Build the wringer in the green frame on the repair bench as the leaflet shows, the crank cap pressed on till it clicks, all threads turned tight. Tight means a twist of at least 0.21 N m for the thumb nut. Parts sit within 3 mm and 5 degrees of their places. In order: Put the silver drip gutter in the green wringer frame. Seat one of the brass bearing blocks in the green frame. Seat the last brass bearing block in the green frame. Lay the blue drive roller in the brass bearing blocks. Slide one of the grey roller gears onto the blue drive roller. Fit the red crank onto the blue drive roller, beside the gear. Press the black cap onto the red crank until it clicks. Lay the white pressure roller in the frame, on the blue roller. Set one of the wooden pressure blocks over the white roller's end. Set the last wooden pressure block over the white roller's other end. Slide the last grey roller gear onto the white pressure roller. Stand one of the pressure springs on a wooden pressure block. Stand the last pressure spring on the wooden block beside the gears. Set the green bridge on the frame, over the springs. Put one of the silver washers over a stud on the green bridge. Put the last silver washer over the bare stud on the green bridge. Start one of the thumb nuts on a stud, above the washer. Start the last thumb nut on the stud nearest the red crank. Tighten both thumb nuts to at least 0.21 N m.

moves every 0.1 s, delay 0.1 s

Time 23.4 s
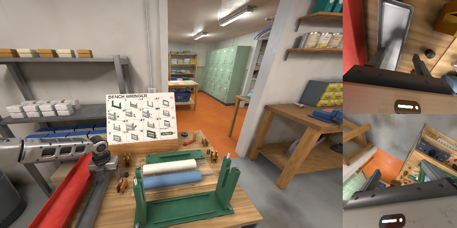C525 R602554270514588546430542442110e623537186 L423630339500600500599500514074e387542286 E517525

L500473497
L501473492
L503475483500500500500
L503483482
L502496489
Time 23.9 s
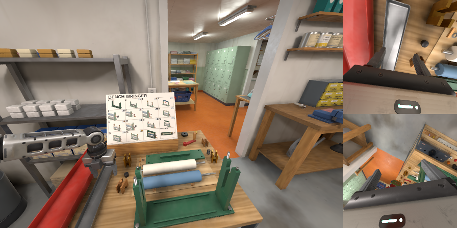C525 R602554270514588546430542442110e623537186 L424616334500600500599500514074e382539279 E517525

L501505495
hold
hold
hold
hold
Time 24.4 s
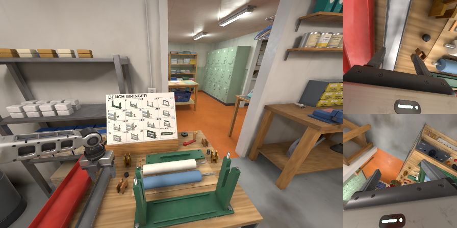C524 R602554270514588546430542442110e623537186 L424617332500600500599500514074e382539278 E517525

hold
L495496489
L491492477
L488493472
L489498474
R500500500 L493504483
